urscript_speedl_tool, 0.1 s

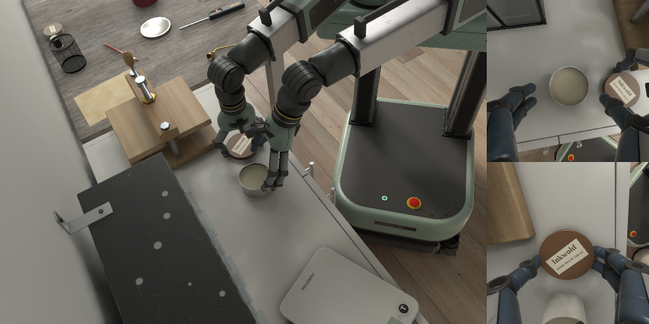R -127 886 689, 0 100 0, 93 -1 36, 73, tips 0 -47 145, 12 44 146, -12 42 146. L -75 830 583, -41 90 -12, -29 0 96, 95, tips 0 57 146, 12 -55 147, -12 -56 147. Camera 902, -11 81 58, 99 14 0

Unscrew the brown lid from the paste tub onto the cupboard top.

speedl(in_tool([0.000, 0.000, 0.000, 0.00, 0.00, 0.00]), a=5) # right
rq_move(135) # right
set_thumb([0.000, -0.061, 0.000]) # right
set_index([0.000, 0.050, 0.000]) # right
set_middle([0.000, 0.040, 0.000]) # right
speedl(in_tool([0.000, -0.002, 0.101, 0.00, 0.00, 0.00]), a=5) # left
rq_move(61) # left
set_thumb([0.000, 0.000, 0.000]) # left
set_index([0.000, 0.000, 0.000]) # left
set_middle([0.000, 0.000, 0.000]) # left
